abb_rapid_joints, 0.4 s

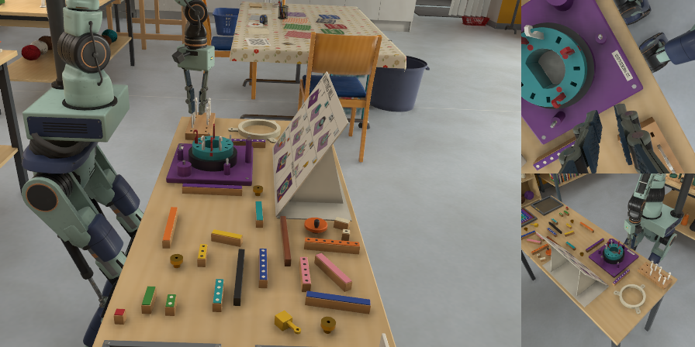R joints -44 5 -29 138 3 38 119, 322 83 152, 0 -1 -100, -96 27 -1, 20. Torso joints 356. Base. Camera 488 -1375 686, 2 89 -46, 100 0 4
MoveAbsJ [-44.5,5.1,-29.0,137.6,2.9,38.0,118.9], vmax, fine, tool0;
g_MoveTo 20.0;
Set_torso [356.3];
Set_base [0.0,0.0,0.0];

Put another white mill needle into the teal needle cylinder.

MoveAbsJ [-53.1,9.4,-20.3,134.4,4.9,36.7,125.7], vmax, fine, tool0;
Set_base [-0.1,-0.2,0.0];
